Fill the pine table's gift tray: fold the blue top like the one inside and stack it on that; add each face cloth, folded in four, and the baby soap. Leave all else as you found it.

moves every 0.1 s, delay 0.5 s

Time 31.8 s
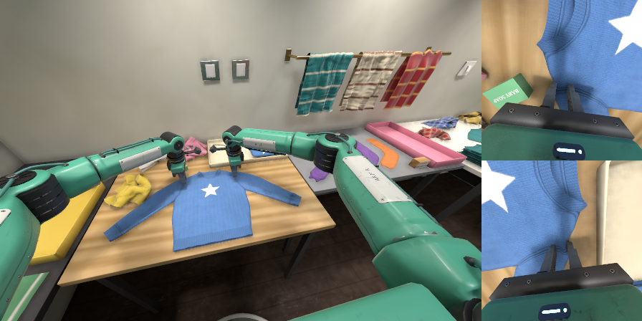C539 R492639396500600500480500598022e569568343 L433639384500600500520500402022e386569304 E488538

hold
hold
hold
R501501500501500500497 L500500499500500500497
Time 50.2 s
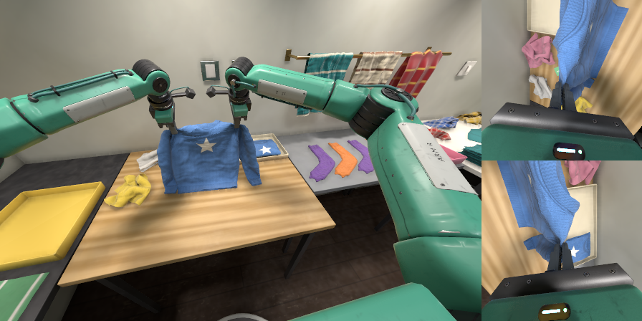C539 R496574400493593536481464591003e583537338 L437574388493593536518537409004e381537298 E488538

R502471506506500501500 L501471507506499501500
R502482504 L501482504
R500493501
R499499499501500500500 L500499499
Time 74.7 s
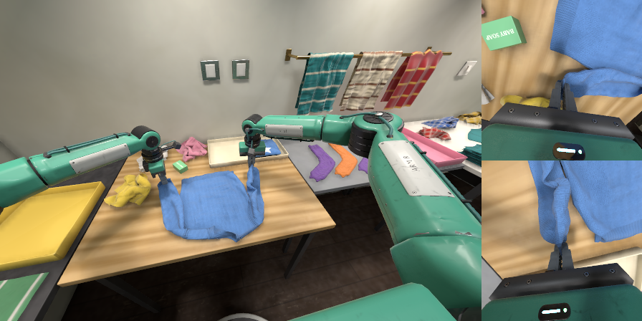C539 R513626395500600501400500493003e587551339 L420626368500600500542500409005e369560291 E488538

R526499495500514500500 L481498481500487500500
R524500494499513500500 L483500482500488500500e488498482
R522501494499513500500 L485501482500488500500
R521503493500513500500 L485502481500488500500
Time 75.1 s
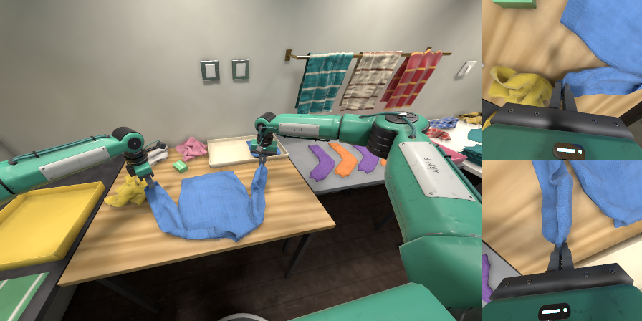C539 R525624394500600501401500516003e597550336 L410623361500600500561500420005e361559282 E488538

R521505492500513500500 L485504481499488500500
R521504492500513500500 L486504482499489500500
R521505491500513500500 L488506481500489500500
R520507491500513500500 L488507481500488500500
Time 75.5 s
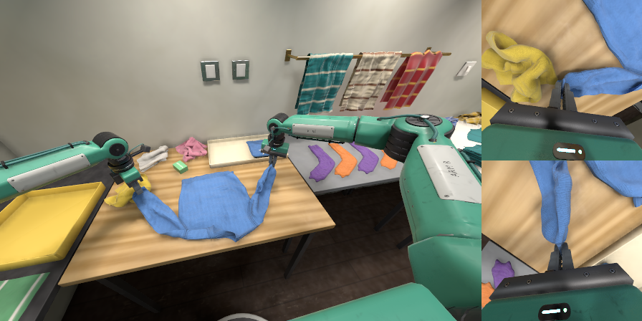C539 R538625392500600500408500539003e607550332 L401623352500600500577500436005e354560273 E488538

R518508489500512500500 L488508481500488500500
R516508490500511500500e511502492 L490509483500489500500
R510505493500507500500e506500495 L494505489e498501492
R504501498e501500499 L498501496500498500500e500498499
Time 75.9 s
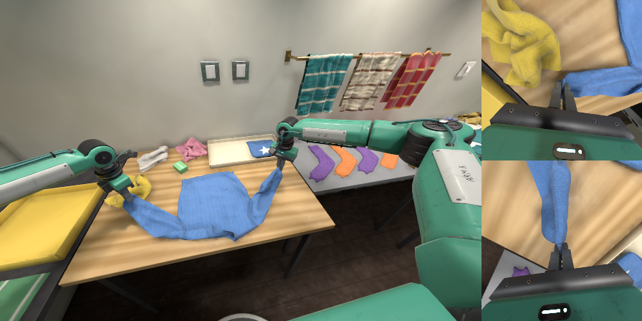C539 R548627389500600500418500557003e614551328 L394625344500600499587500450005e349560265 E488538

Re499501501
R500499499500500500500
hold
hold
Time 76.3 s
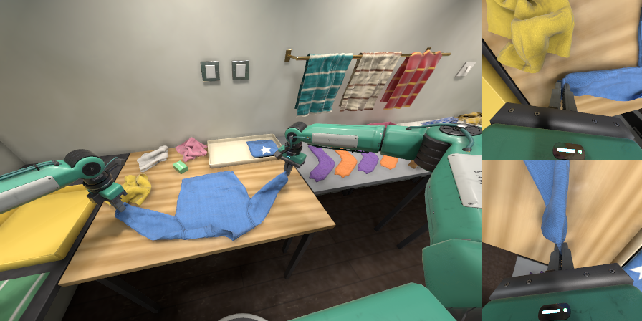C539 R555630386500600500429500570003e621551323 L390629337500600500594500465005e345561257 E488538

hold
R496492503500508500500
R491485507500516500500
R488482508500518500500
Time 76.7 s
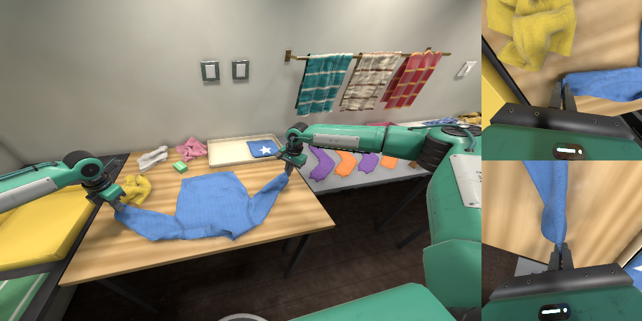C539 R555630385500600500430500571003e621552323 L389629337500600500594500466005e345561256 E488538

R487483507501518500500
R487483506501519500500e487490507
R486484505500519501500
R485484504500518501500
R485485503500518500500
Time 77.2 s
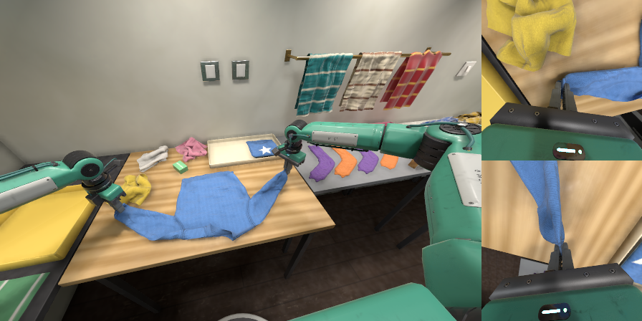C539 R554628387500600500436500576003e619551324 L389629337500600500594500465005e345561256 E488538

R485486502500518500500
R484487502501518500500
R483487501501518500500
R482486499500518500500
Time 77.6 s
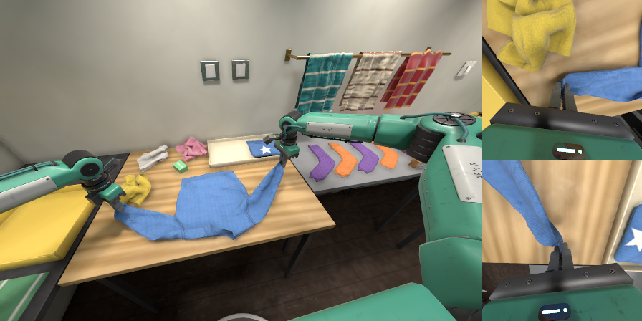C539 R548620390500600500463500593003e615546327 L390628337500600500594500465005e345561256 E488538

R481487498500518500500
R480487498500518500500
R478487497500518501500e482489506
R476487496500518501500e481489506
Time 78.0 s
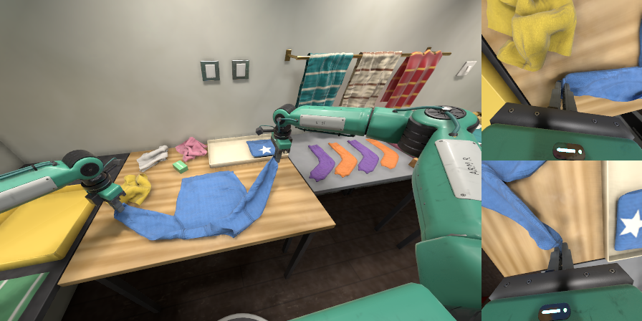C539 R541614392500600501489499599003e610544329 L390628337500600500594500465005e345561256 E488538

R476487496500518500500
R476488496500518500500
R476490496501519500500
R476493496501519500500
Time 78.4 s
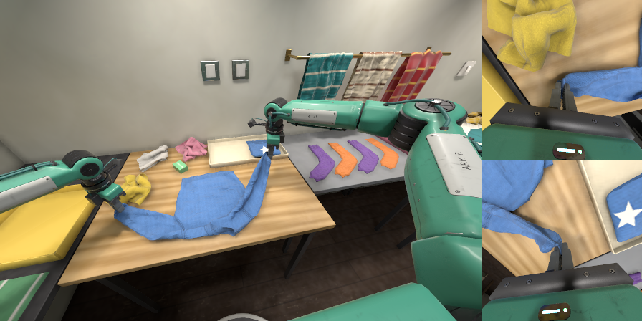C539 R533609392500600501514499599003e604541332 L390628336500600500594500465005e345561256 E488538

R476495496500518501500
R477496496500517501500
R478499497500516499500
R478501497500515497500
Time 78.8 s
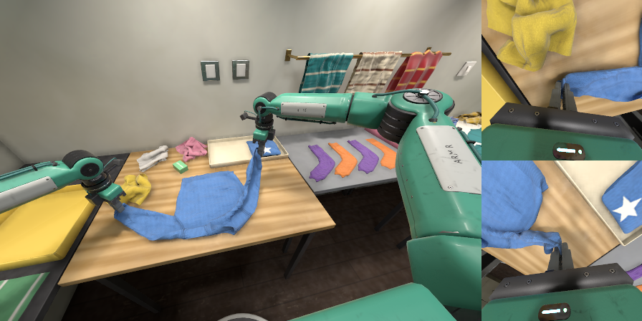C539 R521604390500600500543500590003e596536334 L390629336500600500594500465005e345561256 E488538

R477503498500514496500
R476505498500514496500
R476507498500514496500
R477508498500514497500
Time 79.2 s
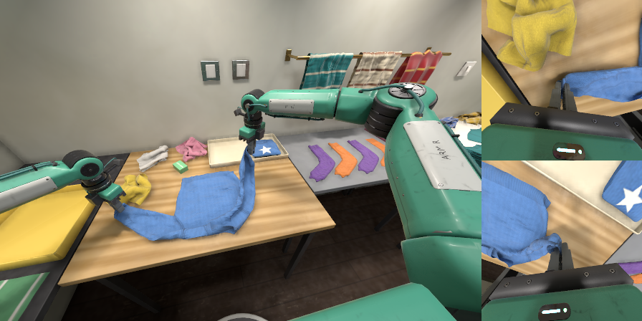C539 R511601389500600501567500575003e588534336 L390629336500600500594500465005e345561256 E488538

R478510498500514497500
R479511498500514497500e465506504
R479512498500514496500
R480511498500514496500
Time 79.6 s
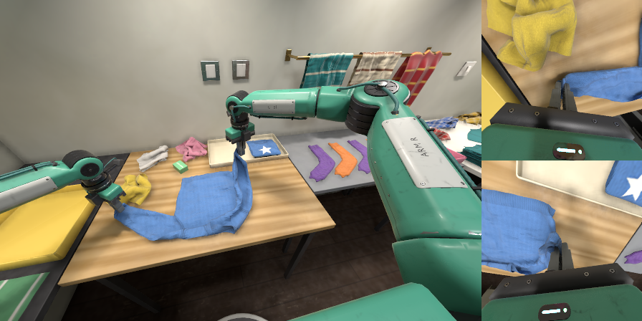C539 R501603388505600500580496560003e576533339 L390629336500600500594500465005e345561256 E488538

R482512499500514497500
R484512499500513497500
R486513499500512495500
R487513499500510494500
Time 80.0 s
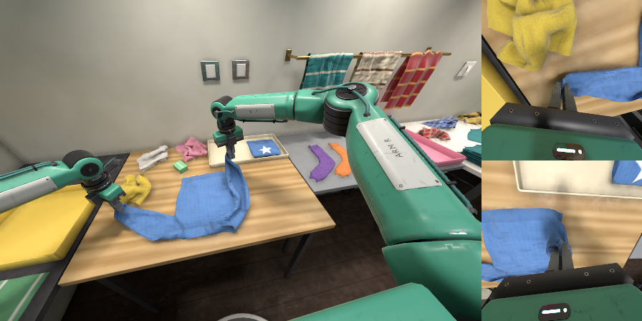C539 R490608388511599497592491539003e562535340 L390629336500600500594500465005e345561256 E488538

R487515499500509493500
R488516499500509493500
R489517499500508493500
R490518499500508493500
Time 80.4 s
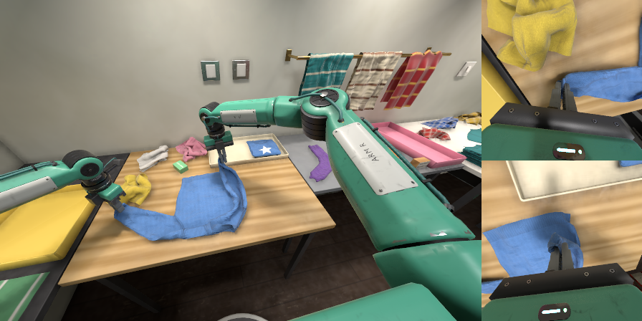C539 R481613388515599494597486519003e550539341 L390629336500600500594500465005e345561256 E488538

R490520499500509493500
R491520500500509493500
R493522500500508492500
R494520499500508493500
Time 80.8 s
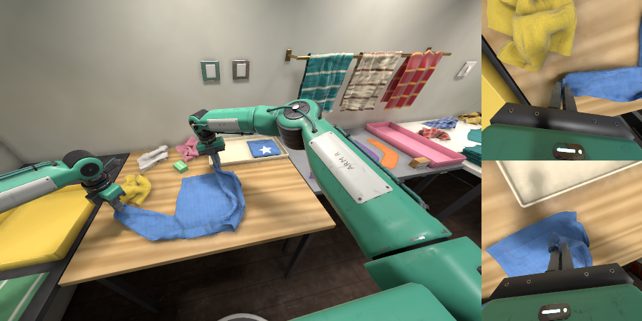C539 R475620388524596490597476505003e536546340 L390629336500600500594500465005e345561256 E488538

R497512498501505496500
hold
hold
R503498498500500500500
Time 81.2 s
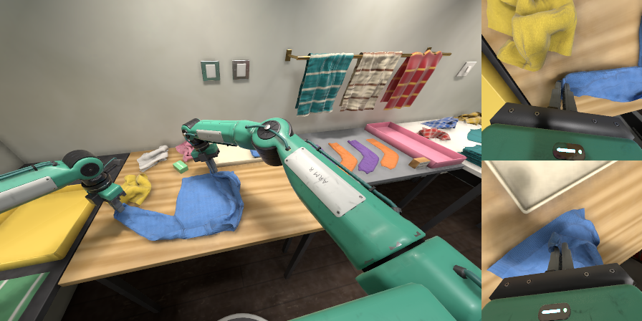C539 R470629388533593485594466493003e521557336 L390629336500600500594500465005e345561256 E488538

hold
hold
R503499497
R503499497
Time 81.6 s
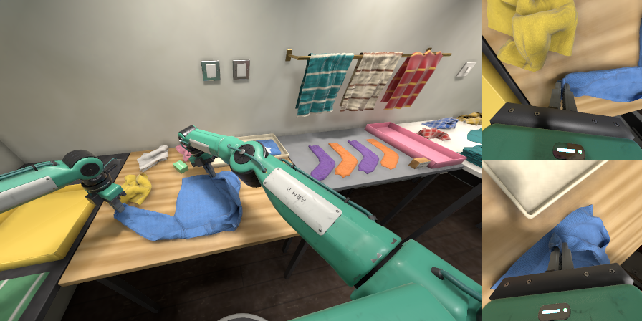C539 R468635388538591483590459486003e510567329 L390629336500600500594500465005e346561256 E488538

hold
hold
R506492497500496503500
R511485496500491506500
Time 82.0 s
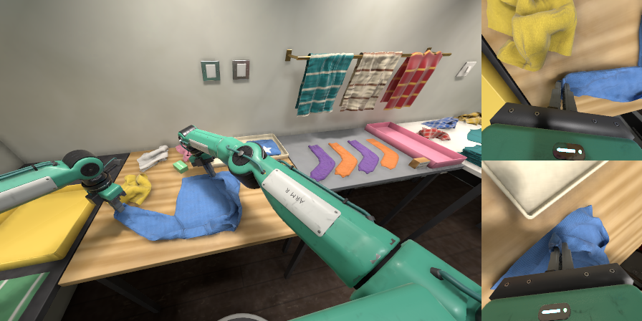C539 R468635388538591483590459486003e509568329 L390629336500600500594500465005e345561256 E488538

R515479496500489508500 L502498499
R514479494499488509500
R514479495499487510500
R516481496499486510500
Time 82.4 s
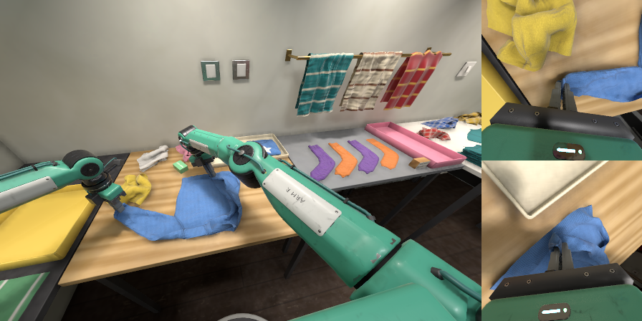C539 R468635388538591483590459486003e509568329 L390629336500600500594500465005e345561256 E488538

R518483496499486510500
R518486496499486510500e537485505
R518490497499486508500e531489503
R519493497500485506500
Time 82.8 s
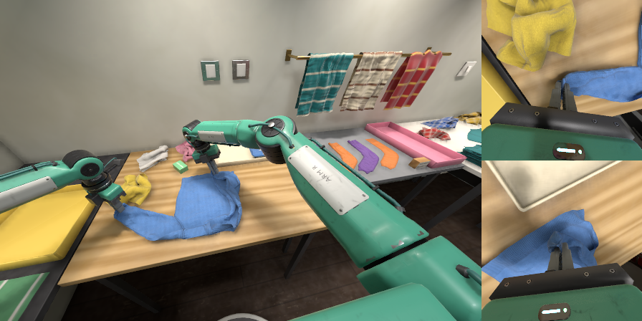C539 R472629387532594488594467498003e528552338 L390628336500600500594500465005e345561256 E488538

R521494498500483505500
R523494498500483504500
R524495498500483503500
R525495499500483503500
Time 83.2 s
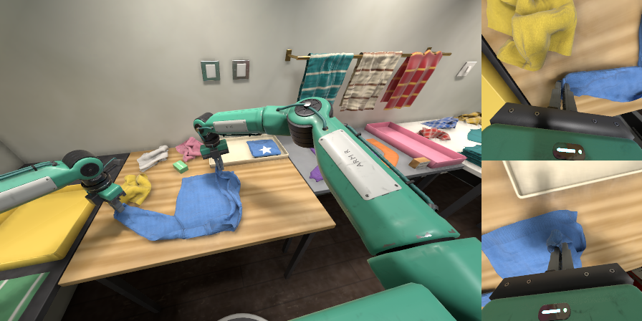C539 R479621385519598493596483521003e547543341 L390629336500600500594500465005e345561256 E488538

R525496499499483504500
R526497499499483504500
R526497499500483504500
R526497499500483504500
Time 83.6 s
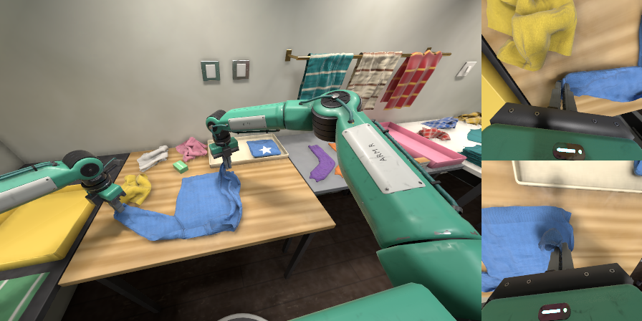C539 R487619385513599496590490541003e561539341 L390629336500600500594500465005e345561256 E488538

R526498499500483504500
R526499498500483504500
R526499498500483503500
R525499498500483501500e520501494
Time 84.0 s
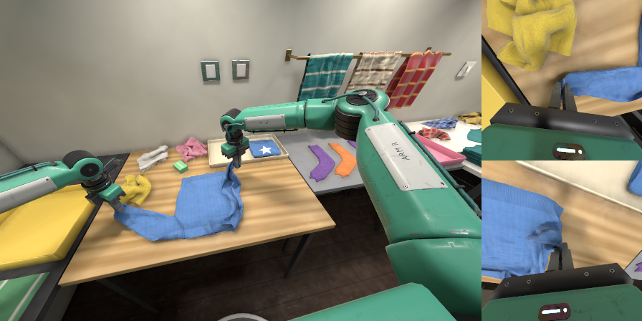C539 R497617385508600499577495563003e574539340 L390629336500600500594500465005e345561256 E488538

R525501498500483500500
R525502498500483500500
R526503497500483500500
R526504497500483500500
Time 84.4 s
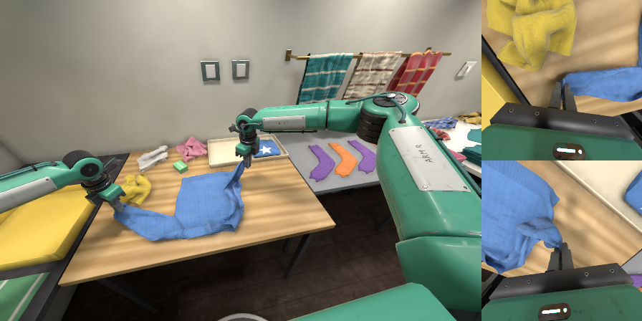C539 R510616384501600501556499583003e588540338 L390629336500600500594500465005e345561256 E488538

R526505497500483500500
R525506498500483500500
R525507498500483499500
R524507497500483499500 L500500499
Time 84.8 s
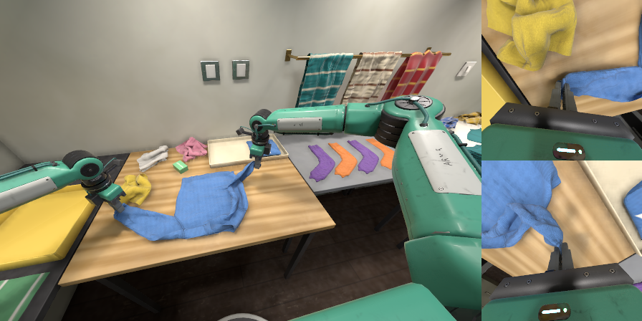C539 R521617384500600501532499595003e598540334 L390629336500600500594500465005e345561256 E488538

R523507498499484500500 L500501498
R522507498500483500500 L500502498
R521507498500483500500e512504493 L499502498
R520508499500484500500e510504494 L499503497
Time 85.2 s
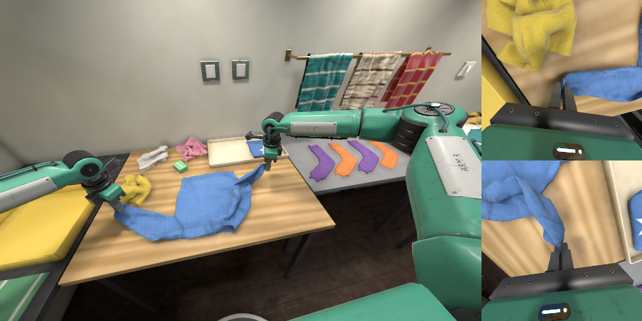C539 R532620383500600501506499600003e607543330 L390629336500600500594500465005e345561256 E488538

R519509499500484500500e510505494 L499504496
R518510499500484500500 L499505496
R517511499500484499500 L499505497
R517513500500484499500 L498505497
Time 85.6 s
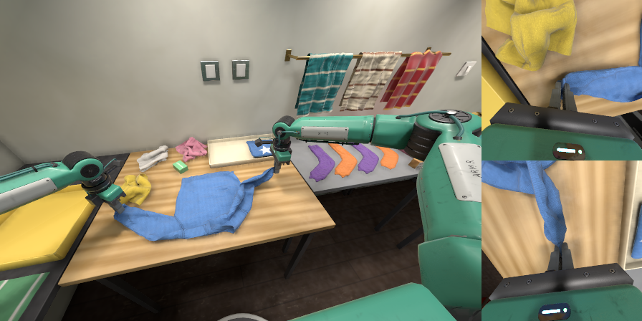C539 R542623382500600501481499598003e614546327 L389629336500600500594500465005e345561256 E488538

R516513500500484500500 L498505496
R516513499500485500500 L499505496
R512511499500488500500 L500504497
R506505500501493500500 L500502498
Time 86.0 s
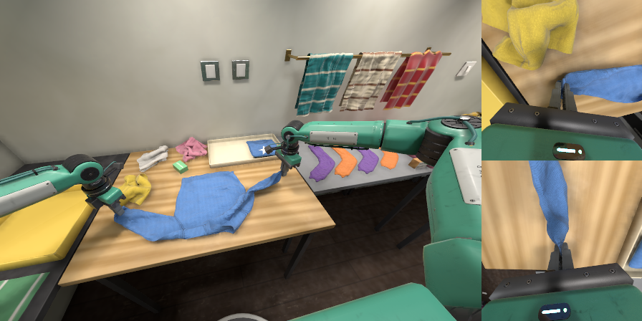C539 R549627382500600501460499592003e620548323 L389631335500600500594500465005e344562255 E488538

hold
R500499499500500500500
hold
hold
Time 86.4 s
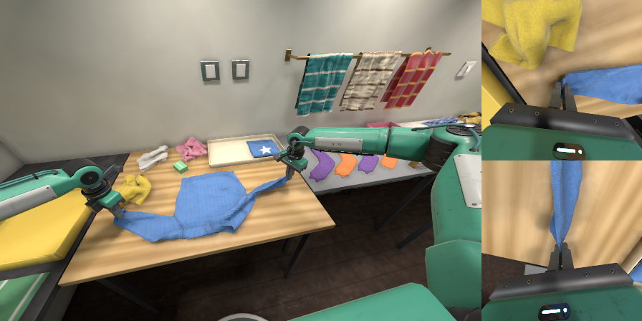C539 R557634382500600500437500577003e623551321 L388634334500600500594500465005e344563254 E488538

R500500499500500500512 L500500499500500500510
R500502499500500500527 L500501500500500500525
R500502499 L500502500
R500501499500501500505 L500501500500500501506
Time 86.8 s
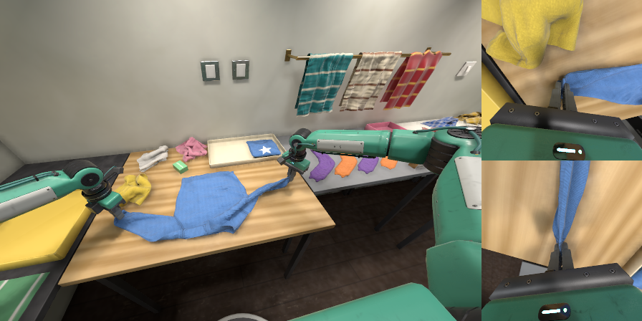C539 R558635383500600501432499573003e624552321 L388635334500600500594500465005e344563253 E488538

R500495499500503500500 L500495499
R500487499500505500504 L501487499500500500505
R500478498500506500500 L501478499
R500474498500506500505e500487498 L501474499500500500505
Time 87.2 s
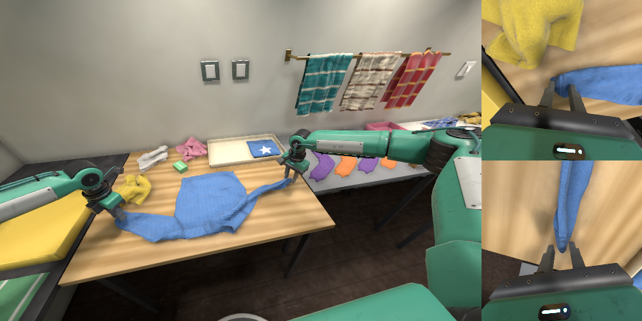C539 R558636383500600501432500573030e624552321 L388636334500600499594500465030e344563254 E488538

R500477499500506500500e499489499 L501478498
R498483499500507500500 L502483499
R496491497500510500500 L505491499500497500500
R493497494500513500500 L508497499500493500500e502497505
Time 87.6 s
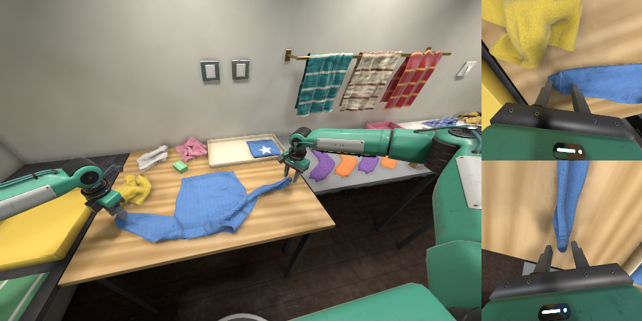C539 R558633382500600500436500577039e624552320 L388632334500600499594500465040e344563253 E488538

R488500489500515500500 L513500498500492500500e503497508
R483500484500515500500 L519500498501492500500
R478500480500515500500 L525500497500492500500
R474500477500515501500 L529500497500492500500
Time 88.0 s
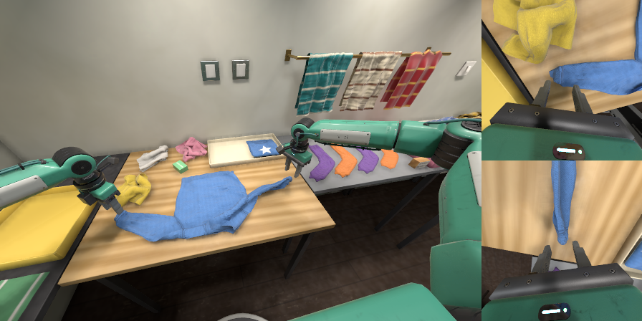C539 R558624382500600501445500583044e625547319 L389623334500600499594500466045e344560253 E488538

R471501474500515501500 L533501497500492499500
R468501472500515500500 L535501497500492499503
R466501470500516500500e481493512 L538500496500492500500e511499523
R464501469500516500500 L539501496500492500500e512498524
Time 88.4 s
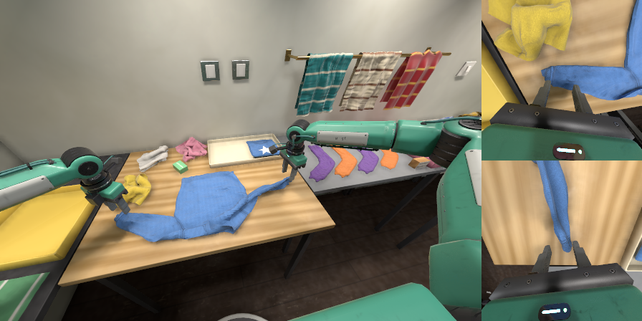C539 R552624377500600500464500593044e623546320 L395624333499600500597501478045e344559255 E488538

R464501468500515500500 L539501496500492500500e513501525
R465501468500515501500 L539501497500492500500e515502526
R465501469500516501500 L539501497500492499500e516502526
R466501470500516500500 L538501496500492499500e517502525
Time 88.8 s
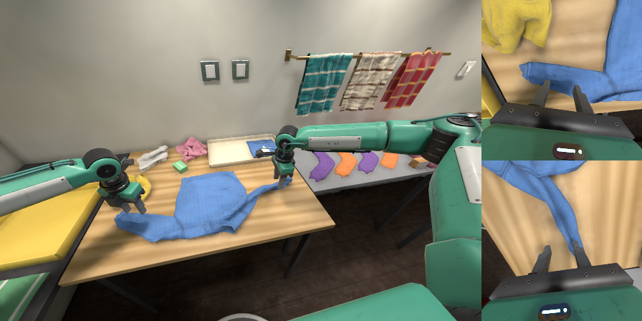C539 R538625366500600501487499599044e619545323 L410624332500600500599500490048e347560262 E488538

R468500472500515500500 L535500496500493500500
R471500473500515501500 L532500497500493500500
R475500477500515501500 L528500497500492500500
R479501480500515500500 L524500497500492499503
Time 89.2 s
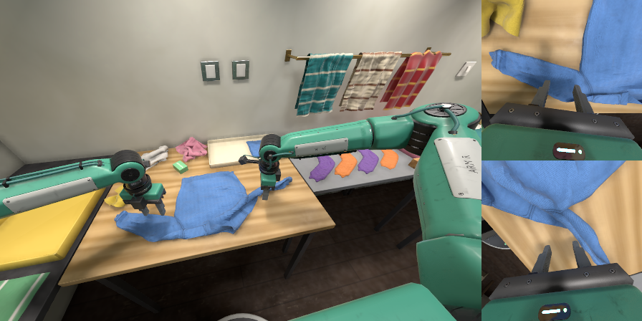C539 R522626352500600501510499599044e610542329 L427625331499600500600501502048e353560273 E488538

R483501484500516500500 L519500498500492499500
R487500489500515501500 L514500498500493500500
R494499494500509501500 L508500499500495500500
hold
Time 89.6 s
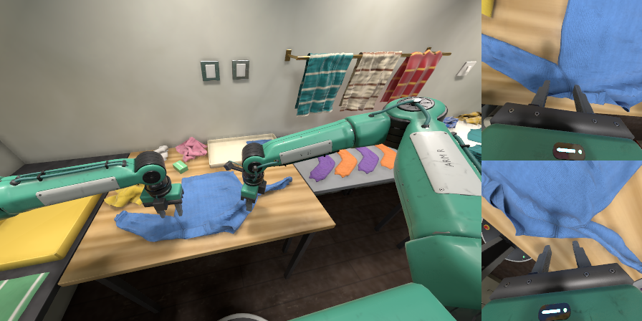C539 R508626341500600501533499594044e598541334 L442626329499600499599501514048e361560283 E488538

R500499499 L500499499
hold
hold
hold
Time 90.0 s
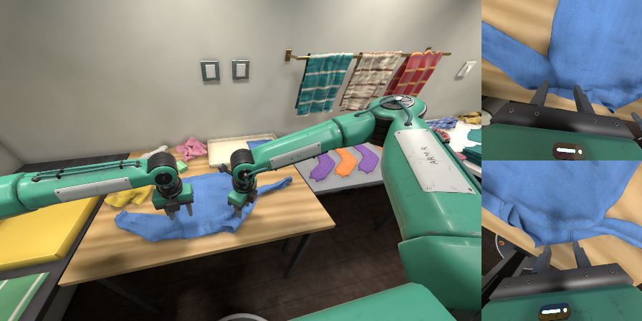C539 R502627335500600501553499585044e590541337 L449626329500600499597501525051e366561289 E488538

R501504499 L503504500
R500510499 L505510500
R500515499 L508515500
R500517499 L509517501e507507507
R500517499 L508516501
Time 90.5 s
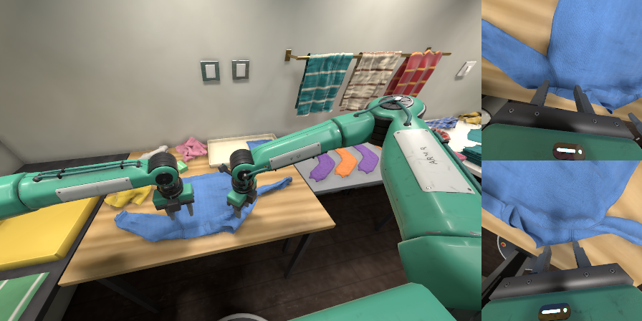C539 R501627335500600501554499584044e590541337 L449626329500600499597500526051e366562289 E488538

R500515499 L506514500
R500513499 L504511499
R501510499 L503507498
R501507499 L502504498
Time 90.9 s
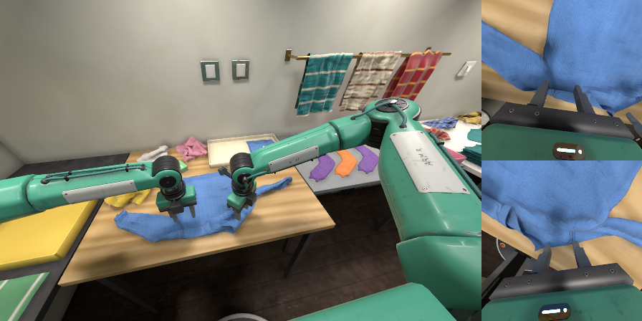C539 R501631335500600501554499584044e589543338 L451630329500600499597500526051e368564290 E488538

R501505499 L502502497
R501503499500502500500 L502501496
R501503498500505500500e497500500 L501500494
R501503496500506499500 L502500492
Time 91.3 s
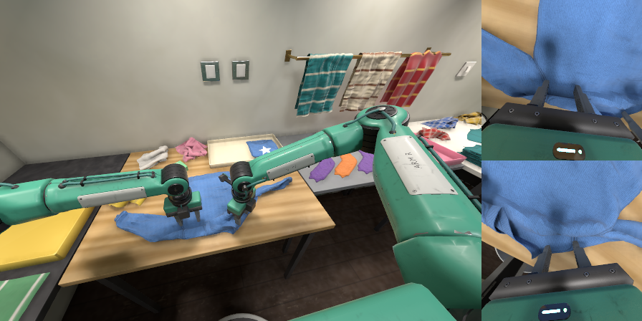C539 R501638335500600501554499584044e588548339 L454637329500600499597500526051e370567293 E488538

R502503494500506499500 L502499491
R503503493500506500500 L503499489e500497500
R504503491499506500500 L504499486500500500497
R504503490499506499500 L505499485
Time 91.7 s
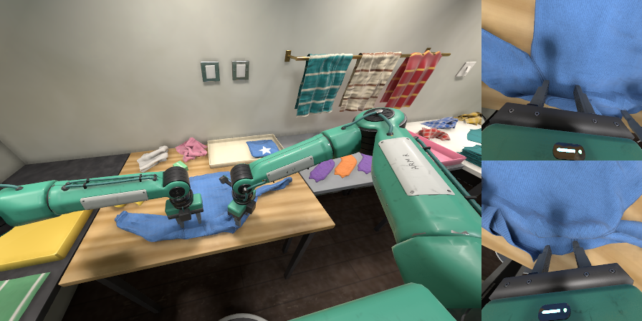C539 R501640335499600501554500584044e588549339 L454639329500600499597500526051e371568293 E488538

R504502490500506499500 L504500484
R504502490500506500500 L504500484
R505502490500506500500 L505499483
R505502489499505500500 L505499483
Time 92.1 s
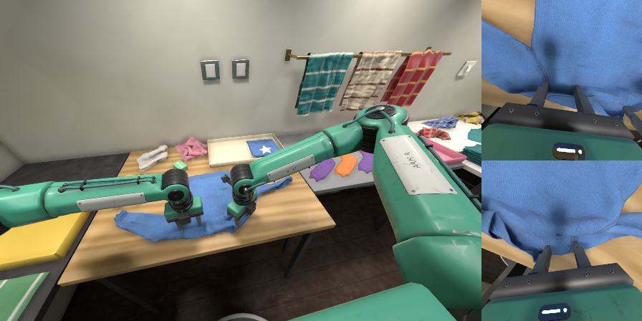C539 R502639333500600501562500579044e588547339 L455638325500600499597500526051e370568292 E488538

R505502489499505499500 L505500484500500500503
R504502491500506499500 L504500485
R504502491500506500500 L504499486
R504503492499506500500 L504499487500500500497
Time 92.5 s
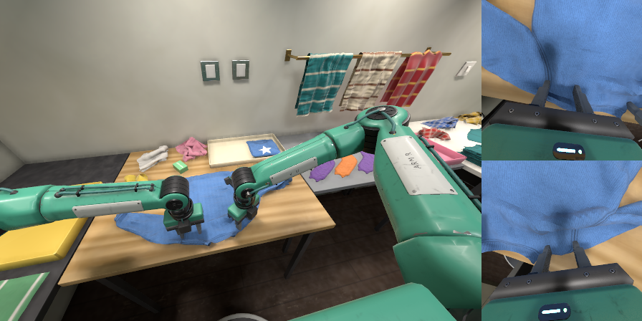C539 R503639330500600501569500573044e589548339 L457639318500600499597500526048e370568292 E488538

R504502493499506499500 L503499489
R503502495499506499500 L502500491
R503502496500505500500 L502499493
R503496497500503500500 L502494495e502494502
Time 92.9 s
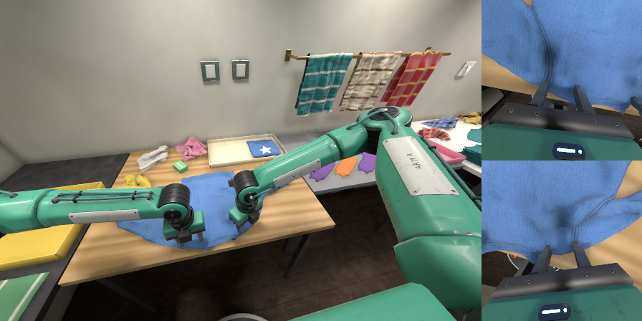C539 R505639326500600501574500567044e590548339 L459639311500600500597500526051e370569292 E488538

R504489498 L501488496
R503481500 L501482497500500500503
R502475500e507484496 L501478497
R502476500e506486496 L501479497
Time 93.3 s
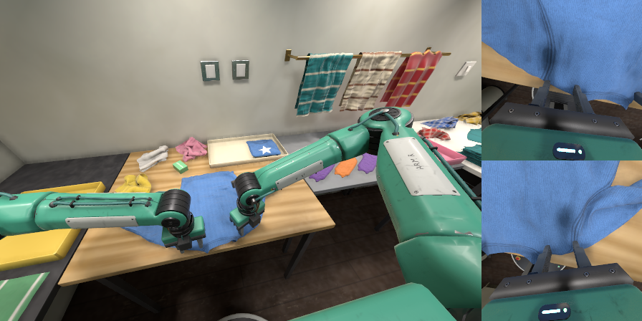C539 R506639324500600500580500560044e590548339 L460639307500600500597500526048e370570292 E488538

R502481500e504488496 L500484498
R502490499e503496498 L500492499
Re500498499 L500497499
hold
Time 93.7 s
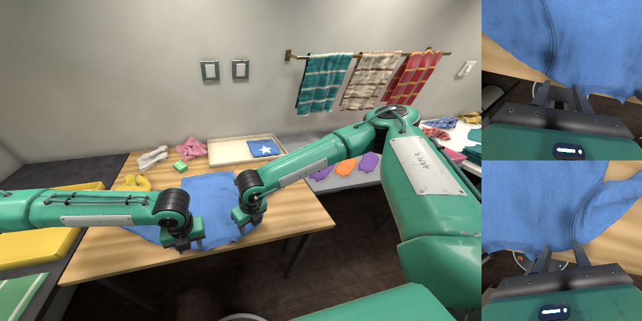C539 R507636324500600500582500558044e593546337 L460635305500600500597500526048e370567292 E488538

hold
hold
hold
R498499506500502500500 L502499501500500500497
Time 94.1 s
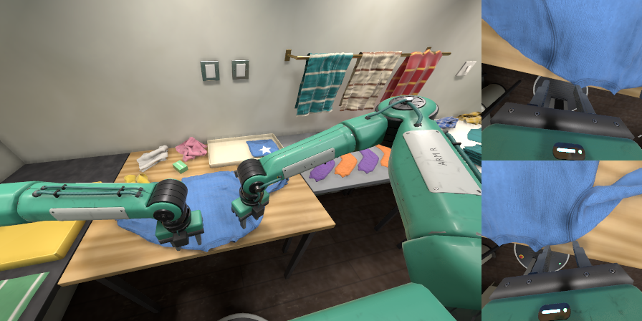C539 R508627324500600500582500558044e595541336 L461627305500600500597500526051e369563292 E488538

R496499514500504500500 L504497502
R494499521500505500500 L506495504
R493499526500505500497 L507495505500500500497
R492499530500505500500 L508495505
